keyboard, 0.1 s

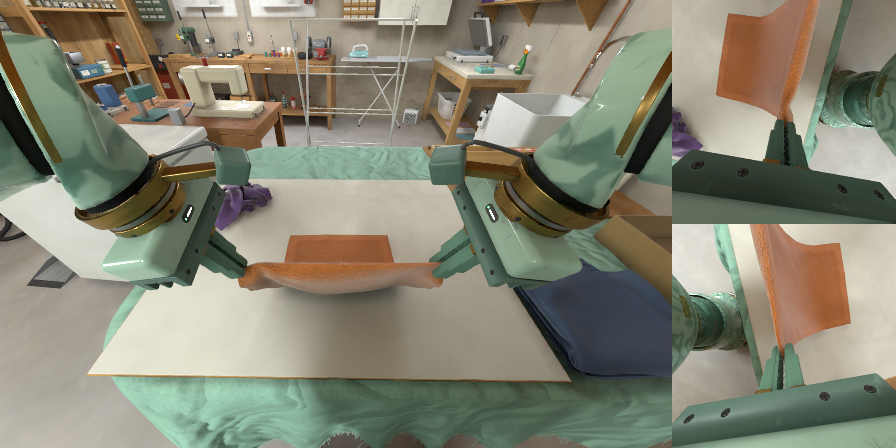R 136 236 183, -24 95 22, -1 -23 97, 5. L -131 239 184, 24 95 21, 0 21 -98, 3. Base. Head 0 42. Camera 1299, 0 67 74, 100 0 0

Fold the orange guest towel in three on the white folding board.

R> r4 s3 k1 x5 L> r3 s3 x3
